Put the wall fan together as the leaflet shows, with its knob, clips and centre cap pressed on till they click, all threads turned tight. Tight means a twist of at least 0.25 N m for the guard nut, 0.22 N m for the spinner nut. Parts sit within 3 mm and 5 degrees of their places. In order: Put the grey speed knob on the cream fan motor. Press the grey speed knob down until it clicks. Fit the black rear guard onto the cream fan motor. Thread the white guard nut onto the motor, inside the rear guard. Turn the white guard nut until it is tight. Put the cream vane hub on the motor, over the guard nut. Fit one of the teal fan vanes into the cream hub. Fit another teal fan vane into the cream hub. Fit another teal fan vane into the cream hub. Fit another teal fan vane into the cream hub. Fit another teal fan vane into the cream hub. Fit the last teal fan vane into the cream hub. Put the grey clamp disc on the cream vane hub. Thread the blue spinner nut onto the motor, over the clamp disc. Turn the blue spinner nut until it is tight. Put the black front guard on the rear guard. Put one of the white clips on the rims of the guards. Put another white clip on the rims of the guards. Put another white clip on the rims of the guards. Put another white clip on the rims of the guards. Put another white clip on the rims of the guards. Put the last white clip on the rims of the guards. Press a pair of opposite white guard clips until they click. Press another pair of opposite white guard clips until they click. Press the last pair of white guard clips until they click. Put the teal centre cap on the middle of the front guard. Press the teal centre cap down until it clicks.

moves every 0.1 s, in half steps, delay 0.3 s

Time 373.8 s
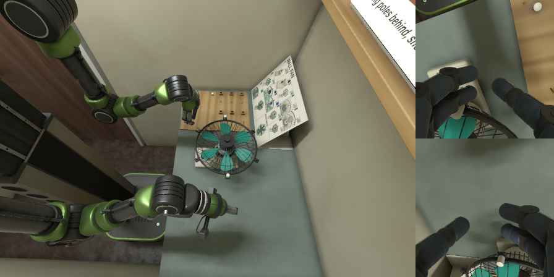C559 R511658279534594505408532521030t500476646i512523647m488523647e399649267 L480675383500599489531510595013t500516646i512485647m488485647e394649377

L464574569500414500500
L461574568500414500500
L462572566499416502500
L466562557501424503500
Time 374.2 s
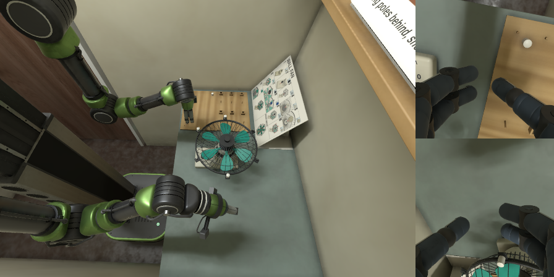C559 R511659279534594505408532521030t500476646i512523647m488523647e399649267 L476687394504599491483510598013t500516646i512485647m488485647e393649377

L474548547500438504500
L479532532500456504500
hold
hold
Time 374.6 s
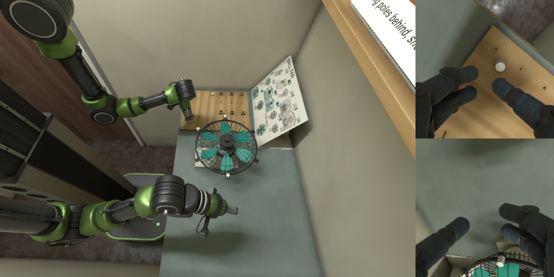C559 R511659279534594505408532521030t500476646i512523647m488523647e399649267 L471697404507599492444510582013t500516646i512485647m488485647e393649376

L497502501500496500500
hold
hold
L499526502t500503500i500497500m500497500
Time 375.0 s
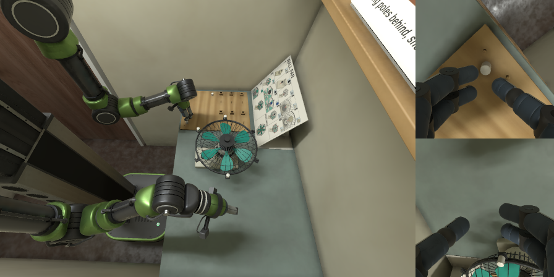C559 R511659279534594505408532521030t500476646i512523647m488523647e399649267 L469700406506600493435510575013t500516646i512485647m488485647e394649376

L499550502
L499564502
L498558499
L498540499
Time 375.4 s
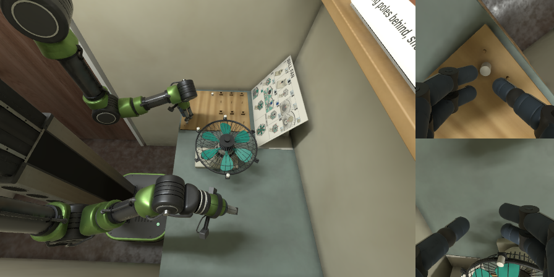C559 R511659279534594505408532521030t500476646i512523647m488523647e399649267 L469703407506600493435510575017t500518646i512483647m488484647e394649376

hold
hold
hold
hold
